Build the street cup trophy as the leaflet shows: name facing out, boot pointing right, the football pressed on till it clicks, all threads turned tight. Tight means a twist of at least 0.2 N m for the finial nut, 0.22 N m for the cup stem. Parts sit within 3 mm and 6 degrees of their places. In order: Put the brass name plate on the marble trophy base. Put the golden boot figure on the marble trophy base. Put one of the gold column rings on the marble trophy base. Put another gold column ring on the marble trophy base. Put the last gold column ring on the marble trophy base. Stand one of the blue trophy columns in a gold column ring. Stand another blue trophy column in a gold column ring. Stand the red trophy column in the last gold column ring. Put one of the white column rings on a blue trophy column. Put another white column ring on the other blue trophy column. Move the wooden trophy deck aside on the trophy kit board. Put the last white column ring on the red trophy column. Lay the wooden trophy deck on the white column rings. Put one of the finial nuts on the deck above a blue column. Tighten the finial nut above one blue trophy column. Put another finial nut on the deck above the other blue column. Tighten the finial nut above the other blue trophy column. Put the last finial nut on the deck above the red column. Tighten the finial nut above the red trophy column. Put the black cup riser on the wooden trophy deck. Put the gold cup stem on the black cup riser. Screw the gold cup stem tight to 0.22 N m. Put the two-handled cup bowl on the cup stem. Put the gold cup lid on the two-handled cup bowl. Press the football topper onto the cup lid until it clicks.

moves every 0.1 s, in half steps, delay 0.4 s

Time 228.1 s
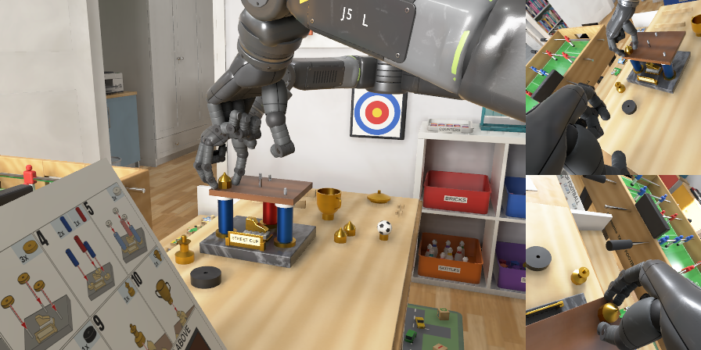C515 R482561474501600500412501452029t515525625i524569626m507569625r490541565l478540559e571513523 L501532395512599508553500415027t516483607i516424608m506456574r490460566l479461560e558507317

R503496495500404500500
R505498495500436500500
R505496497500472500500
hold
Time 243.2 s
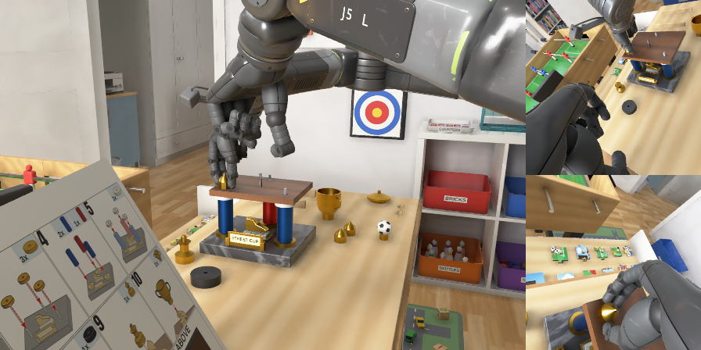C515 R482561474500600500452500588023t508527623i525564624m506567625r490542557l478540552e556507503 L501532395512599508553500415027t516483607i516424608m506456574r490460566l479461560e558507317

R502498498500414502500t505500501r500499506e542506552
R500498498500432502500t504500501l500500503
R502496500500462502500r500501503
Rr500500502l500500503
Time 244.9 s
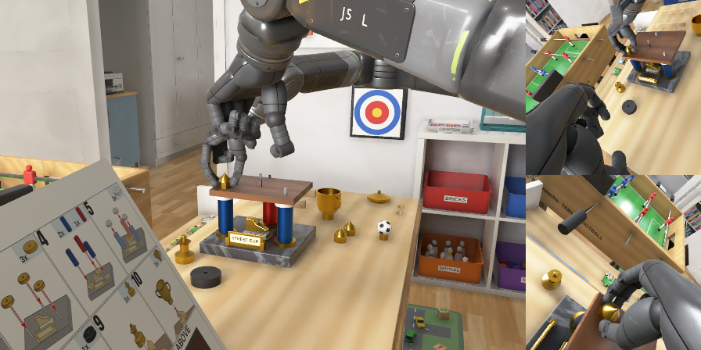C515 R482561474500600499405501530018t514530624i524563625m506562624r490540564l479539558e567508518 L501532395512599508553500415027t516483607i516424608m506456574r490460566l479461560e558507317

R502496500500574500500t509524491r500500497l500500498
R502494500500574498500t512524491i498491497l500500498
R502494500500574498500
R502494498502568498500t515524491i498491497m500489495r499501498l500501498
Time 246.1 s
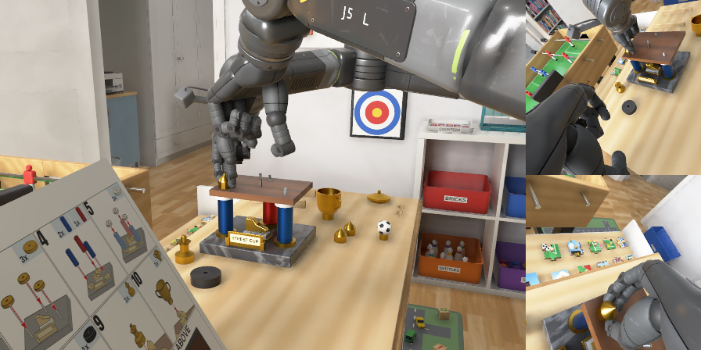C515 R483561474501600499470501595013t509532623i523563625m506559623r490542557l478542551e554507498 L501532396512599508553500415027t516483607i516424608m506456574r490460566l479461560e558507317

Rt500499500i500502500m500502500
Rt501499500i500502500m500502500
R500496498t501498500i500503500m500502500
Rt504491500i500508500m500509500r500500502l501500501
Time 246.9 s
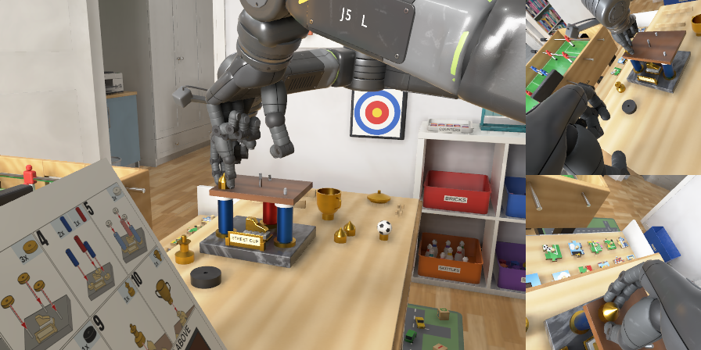C515 R482561474500600499470501595028t509525623i523570625m506568624r490541558l478541552e553507498 L501532395512599508553500415027t516483607i516424608m506456574r490460566l479461560e558507317

Rt501500500m500498500r500500502l500500502
R502496498
Rr500500502l500500502
R502482498r500500502
R502462500
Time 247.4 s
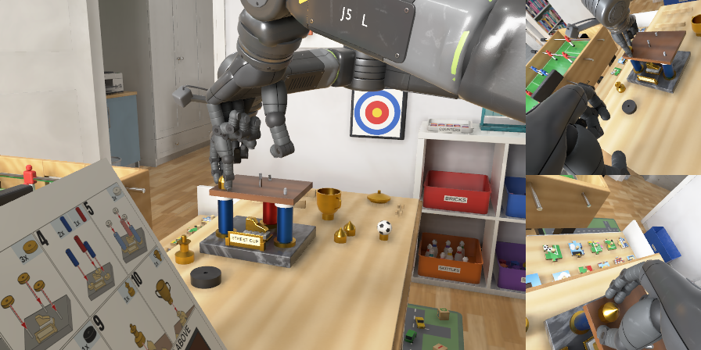C515 R482561474500600499470501595036t514521624i523572625m506572625r490541564l478540557e553507498 L501532395512599508553500415027t516483607i516424608m506456574r490460566l479461560e558507317

R512450501l501500501
R528452502500498500500
R556462504500494500500e526476541
R587468507500490500500e542460558
R610478510500488500500l500499500e557446568
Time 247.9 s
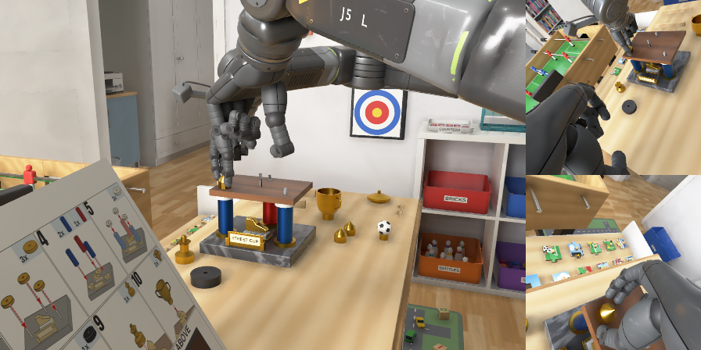C515 R482557474500600499470501595036t514521624i523572625m507572625r490540566l478540559e554505498 L501532395512599508553500415027t516483607i516424608m506456574r490460566l479461560e558507317

R623484511500488500500e563442565 Le500498502
R627500509500488498500e562462561
R625510509500488498500e559478556
R619526508500488498500e554492551
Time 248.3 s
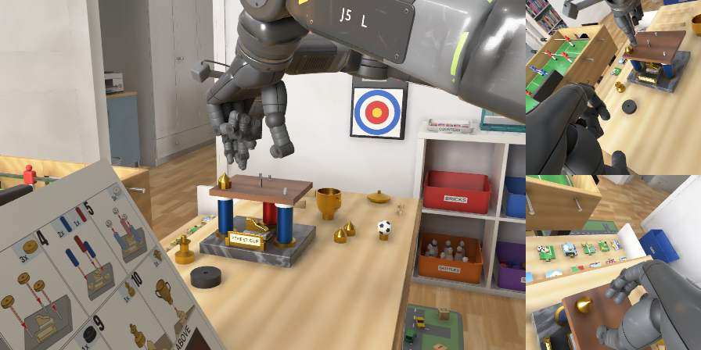C515 R494550475500600499466501594036t514521624i523572625m507572625r490540566l479540559e561498509 L501532395512599508553500415027t516483607i516424608m506456574r490460566l479461560e558507317

R613542506500488498500e547508547
R603564506498490498500e537522539
R589580505498492498500
R567596502500494498500
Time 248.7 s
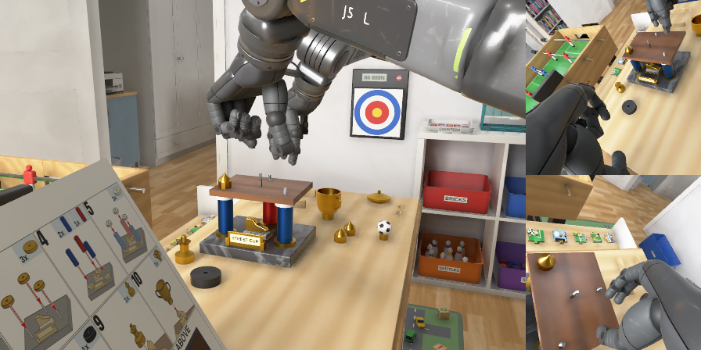C515 R520551477499600500457500590036t514521624i523572625m507572625r490540566l479539559e574492520 L501532395512599508553500415027t516483607i516424608m506456574r490460566l479461560e558507317

R543608501
R523602499
R511584498
R505552497
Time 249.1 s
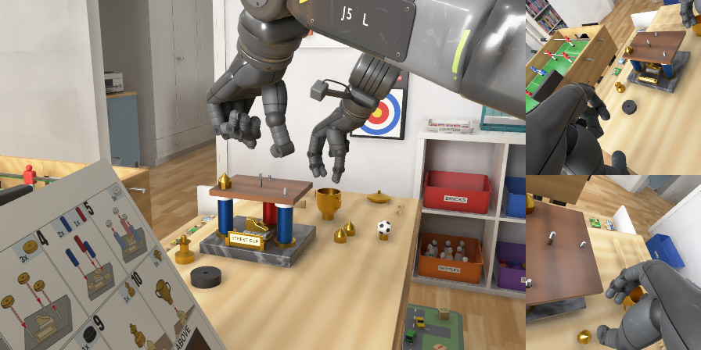C515 R538566478500600499452501588036t514521624i523572625m507572625r490540566l479539559e579498527 L501532395512599508553500415027t516483607i516424608m506456574r490460566l479461560e558507317

R502524498
hold
hold
hold
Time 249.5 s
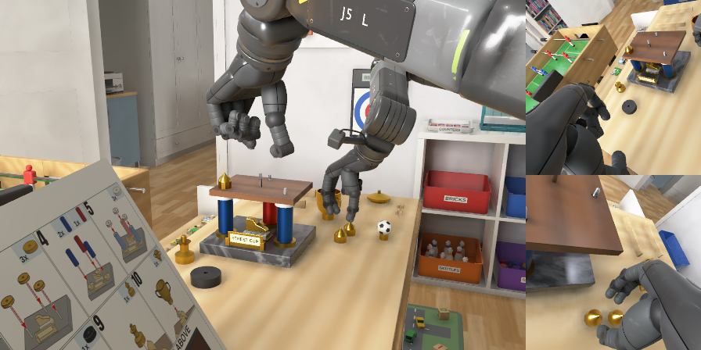C515 R540582479501600499451501587036t514521624i523572625m507572625r490540566l479539559e575506526 L501532395512599508553500415027t516483607i516424608m506456574r490460566l479461560e558507317

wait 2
R500496498
hold
R500496498
hold
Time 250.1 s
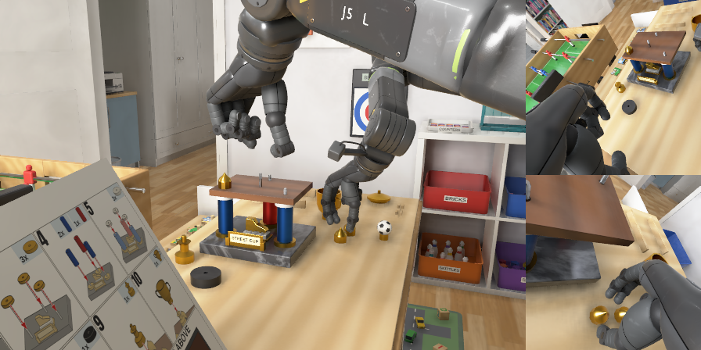C515 R540584478500600499451501587036t514521624i523572625m507572625r490540566l479539559e575507526 L501532395512599508553500415027t516483607i516424608m506456574r490460566l479461560e558507317

hold
R502518502500498500500
R501534504
R501538504
R502526500
R502512498
hold
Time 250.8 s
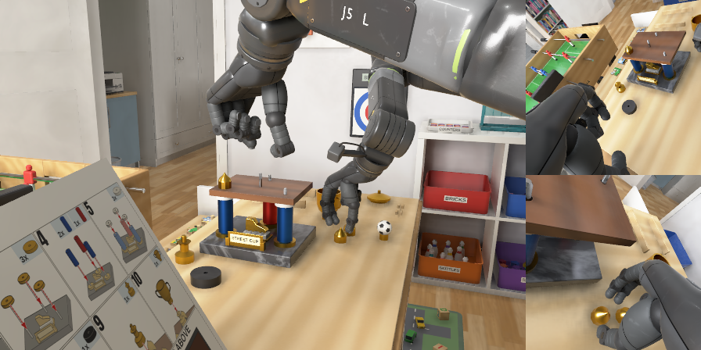C515 R540588479501600499451501587036t514521624i523572625m507572625r490540566l479539559e574508526 L501532395512599508553500415027t516483607i516424608m506456574r490460566l479461560e558507317

hold
Rt501503500i500498500m500498500
Rt501505500i500496500m500496500
Rm500496500
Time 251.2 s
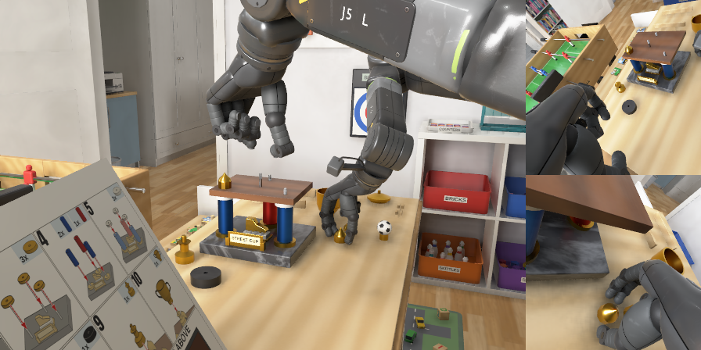C515 R540591479501600499451501587036t514521624i523572625m507572625r490540566l479539559e574510525 L501532395512599508553500415027t516483607i516424608m506456574r490460566l479461560e558507317

Rt500504500i500496500m500496500
Rt500504500i500496500m500496500
Rt500504500i500496500m500496500
Rt500504500i500496500m500496500
Rt500504500i500496500m500496500
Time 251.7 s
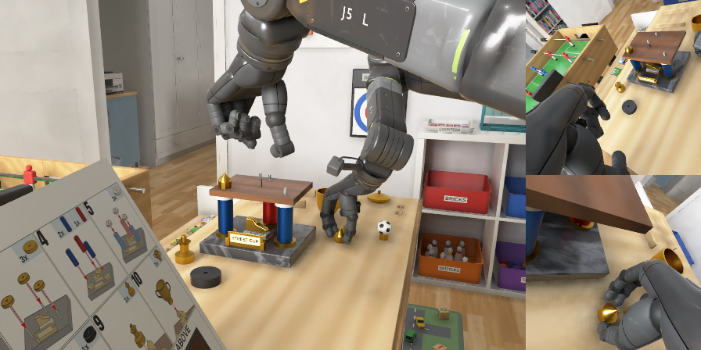C515 R540591479501600499451501587027t515526624i523568625m507568625r490540566l479539559e574510525 L501532395512599508553500415027t516483607i516424608m506456574r490460566l479461560e558507317

Rt500499500i500496500m500501500
Rt500501500i501500500m500499500
Rt500510497i500497499m500496498r500500499
Rt501518495i499494498m499492497r500500497l501500498
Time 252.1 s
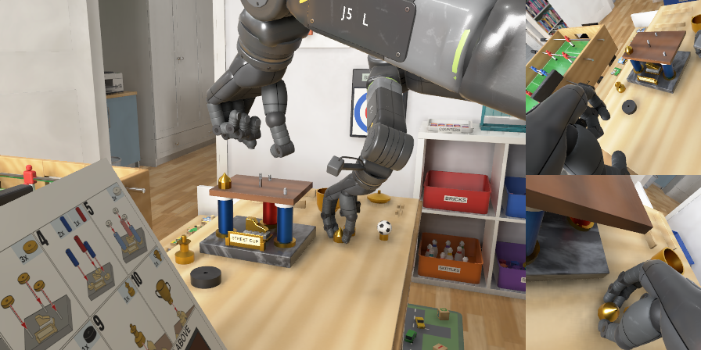C515 R540591479501600499451501587020t515529625i524563625m507564625r490540566l479539559e574510525 L501532395512599508553500415027t516483607i516424608m506456574r490460566l479461560e558507317

hold
R502494498i498493498m499492497r500500497l501501497
R502486498m500491497r500500497l501500497
R502464498r500500497
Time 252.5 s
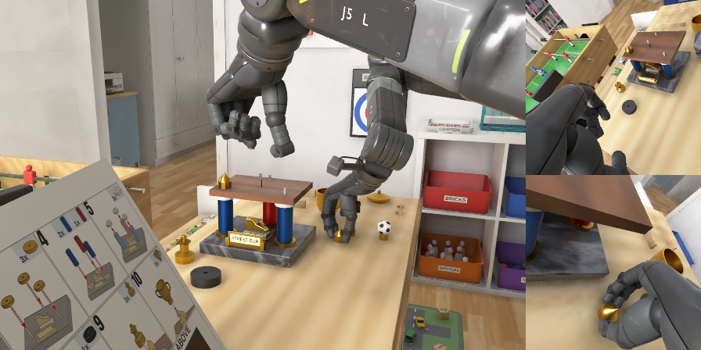C515 R540591479501600499451501587018t515530624i524562625m507564625r490540565l479539559e574510525 L501532395512599508553500415027t516483607i516424608m506456574r490460566l479461560e558507317

R502444500t501516495i499492498r500500497l500500498
R502416498r500500497l500500498e520462511
R498400498l500500498e522456511
R490394492502496500500t501517494i499492497r500501497l500501498e516454503
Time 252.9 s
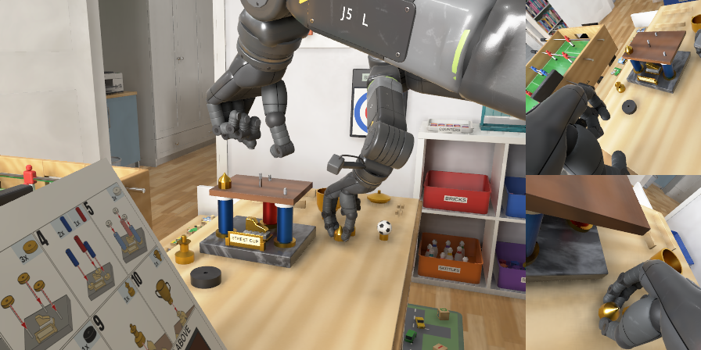C515 R540588479501600499451501587017t515531624i523562625m506564625r490540561l480539555e574509526 L501532395512599508553500415027t516483607i516424608m506456574r490460566l479461560e558507317

R477404485502490500500t501518494m499490496e509460498
R454412469500480502500t502520493i498490496m499489495l500501499e494458482
R433426459500472500500r499501499l500501499e481460473
R417440451500468500500
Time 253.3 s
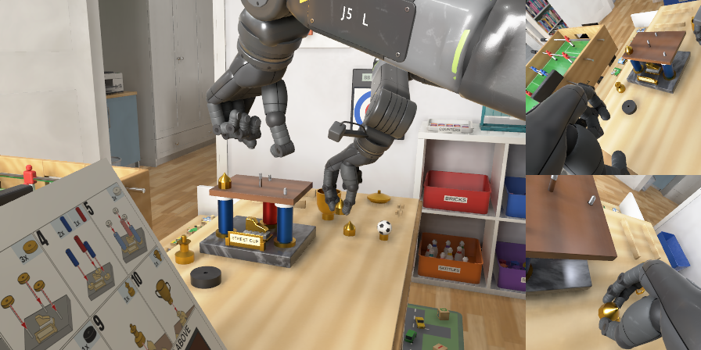C515 R540571479500600499450501587017t515531624i524562625m506564625r491540558l479539553e579502528 L501532395512599508553500415027t516483607i516424608m506456574r490460566l479461560e558508317

R411454448502466500500i499491497r499501499l500501499
R413470448502466502500
R422482452500468502500
R446500468500478502500
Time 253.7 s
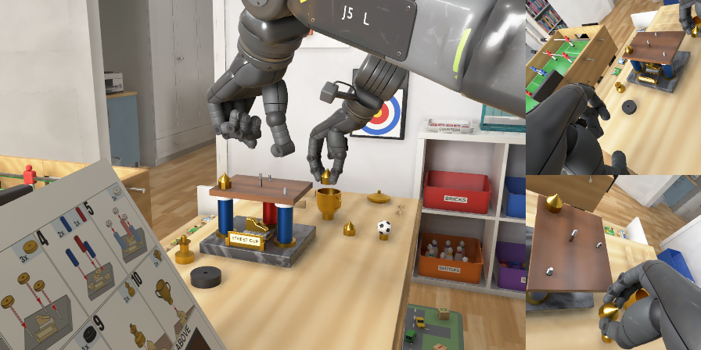C515 R528556472500600500437501577016t516531624i523562625m505563625r490541557l479541551e576494523 L501532395512599508553500415027t516483607i516424608m506456574r490460566l479461560e558507317

R471512481500488502500e483502482
R492514492500494502500
R498504498
hold
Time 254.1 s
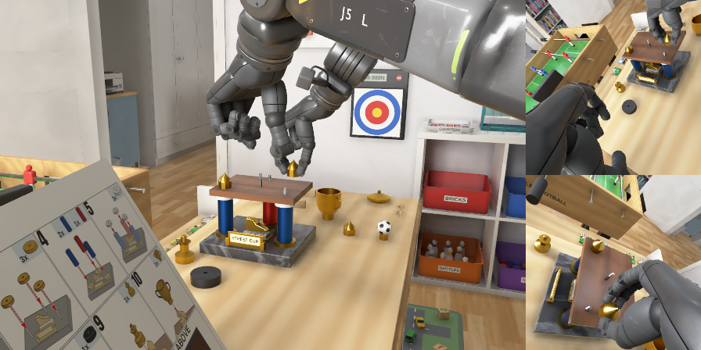C515 R512553463500600500422500563016t516531624i524562625m505563625r490542556l478541551e569493516 L501532395512599508553500415027t516483607i516424608m506456574r490460566l479461560e558507317

hold
Rt500520493r500501500
hold
hold
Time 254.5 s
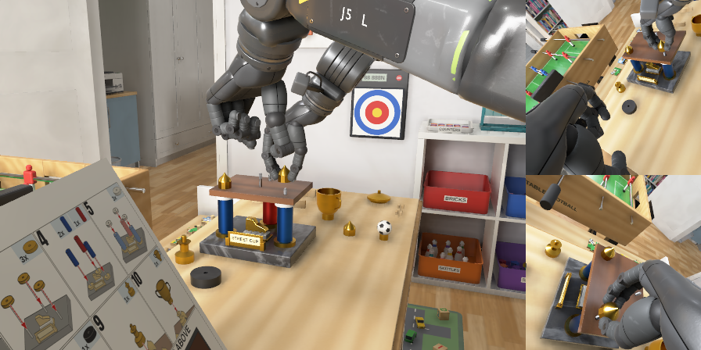C515 R511555462500600500421500561016t516531624i524562625m505563625r490542556l478541551e569493516 L501532395512599508553500415027t516483607i516424608m506456574r490460566l479461560e558507317

hold
R504498501
hold
hold
hold
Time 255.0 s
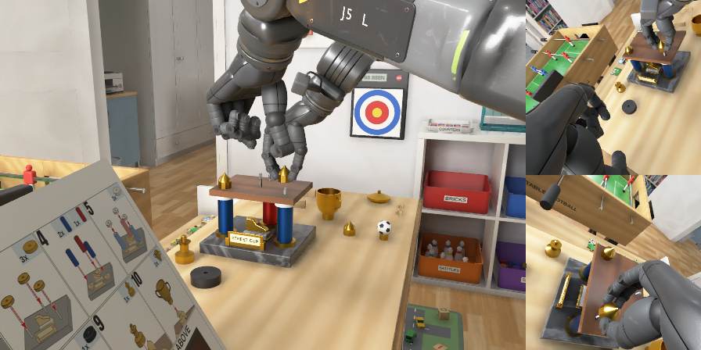C515 R511555462500600500421500561016t515531624i524561625m505563625r490543556l478541551e569493516 L501532395512599508553500415027t516483607i516424608m506456574r490460566l479461560e558507317

R501506496
R501514494
R501516494
R501508496
R502504498
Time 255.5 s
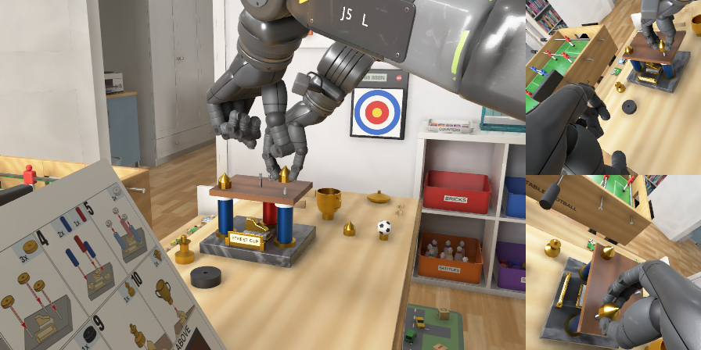C515 R511555462500600500421500561016t515531624i524561625m505563625r490543556l478541551e569493516 L501532395512599508553500415027t516483607i516424608m506456574r490460566l479461560e558507317

R502504500
R502506500
R502506498
R502502498
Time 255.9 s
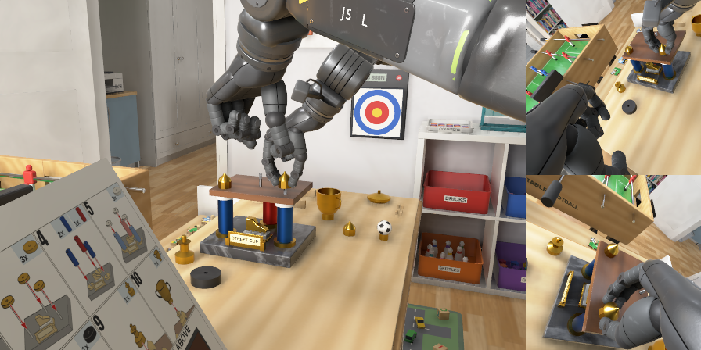C515 R511558462500600500421500561016t515531624i524561625m505563625r490543556l478541551e568494515 L501532395512599508553500415027t516483607i516424608m506456574r490460566l479461560e558507317

hold
hold
hold
hold
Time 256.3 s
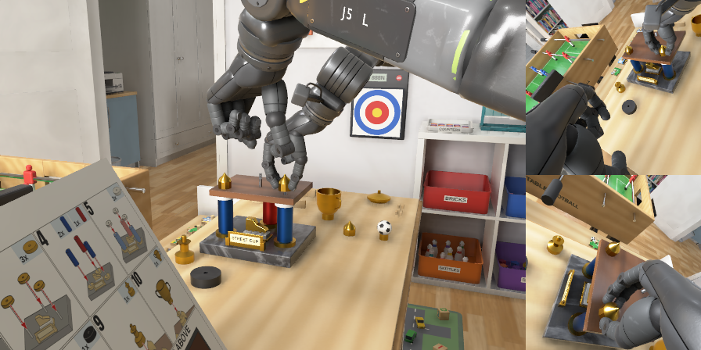C515 R511559462500600500421500561016t515531624i524561625m505563625r490543556l478541551e568495515 L501532395512599508553500415027t516483607i516424608m506456574r490460566l479461560e558507317

R502500498
R502504498
R502506498
R500504498500506500500
R500500498500536500500
R500500500500568498500e459492444
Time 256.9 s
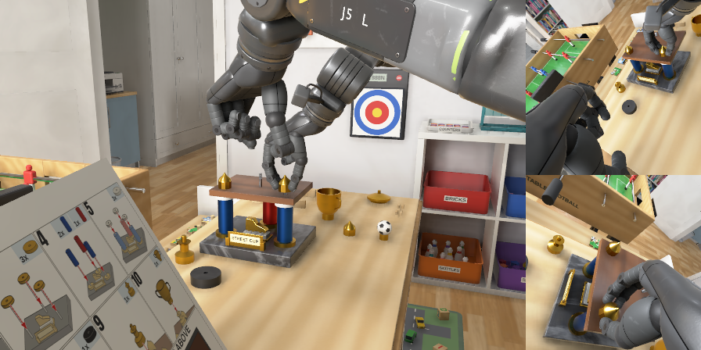C515 R511559462500600500421500561016t515531624i524561625m505563625r490543556l478541551e568495516 L501532395512599508553500415027t516483607i516424608m506456574r490460566l479461560e558507317

R500500500500590498500
R500500498500596500500e456490429
R502500498500596500500e463482428
R502498498500590500500t503519494i498491497m501489496e470474432
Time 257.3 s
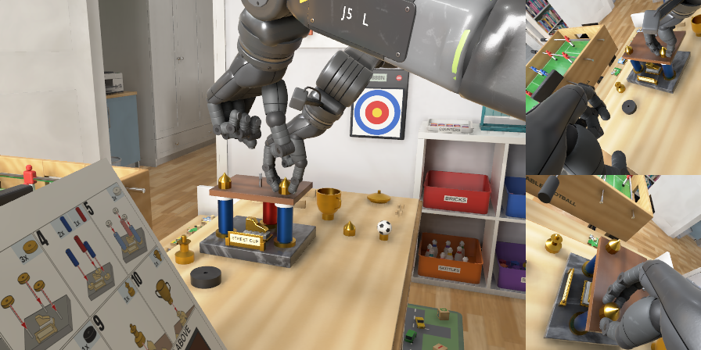C515 R511560462500600500435500576016t514531624i524561625m505564625r490543556l478541551e564495511 L501532395512599508553500415027t516483607i516424608m506456574r490460566l479461560e558507317

R502498498500562500500
hold
hold
hold
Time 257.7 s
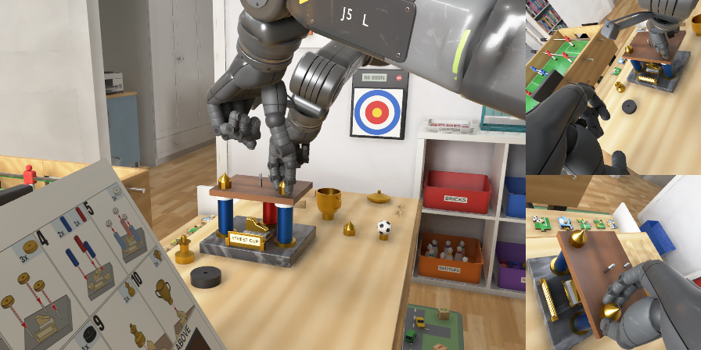C515 R511560462500600500493500600016t514531624i524561625m506564625r490543556l478541551e557492498 L501532395512599508553500415027t516483607i516424608m506456574r490460566l479461560e558507317

R502498498500496500500t503515496i499493498m499491497
R502498498500494500500t501505499i499498499m500497499
R502498498500492500500t500499500i500501500m500501500
R502500498500490500500i500501500m500501500
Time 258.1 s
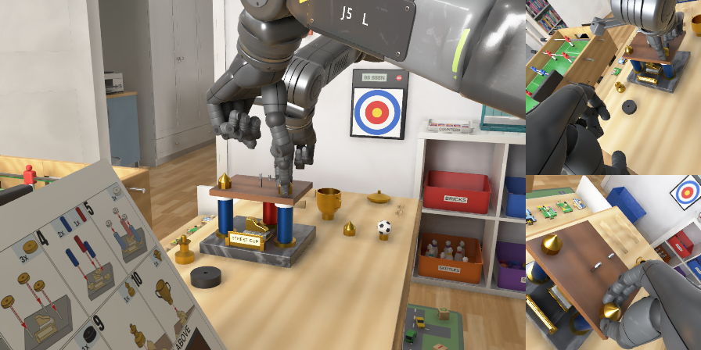C515 R511560462500600500505500600016t514531624i524561625m507564625r490543556l478541551e556491496 L501532395512599508553500415027t516483607i516424608m506456574r490460566l479461560e558507317

R502500500500480500500t500498500i500501500m500502500
R503500503500464500500t500498500i500502500m500502500
R503498503500434500500t500496500i500503500m500504500e526484539
R503498503500406500500t499496500i500503500m500502500
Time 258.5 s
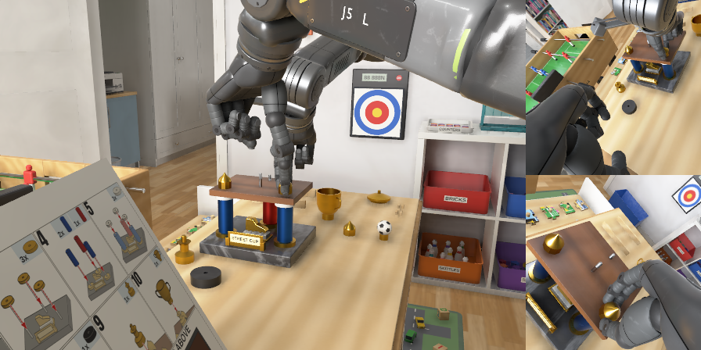C515 R511560462500600500501500600019t514530624i524563625m507566625r490543556l478541551e556491496 L501532395512599508553500415027t516483607i516424608m506456574r490460566l479461560e558507317

R502496500500390500500
R500496500498386500500t500499500r500499502l500499501e558502582
R500496498498386500500i500501500r500497503l500499503
R502498498500386500500t501500500i500502500r500498506l501497504
